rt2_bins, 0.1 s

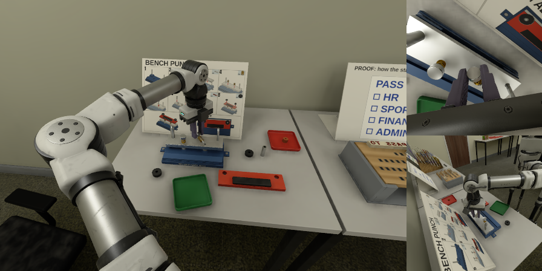R 790 70 75, -2 -2 -100, 70 -71 0, 21. Base. Head 5 40. Camera 255 7 516, 76 6 -64, 8 -100 0

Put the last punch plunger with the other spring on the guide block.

0 127 124 130 139 115 122 231 128 128 128 128 128
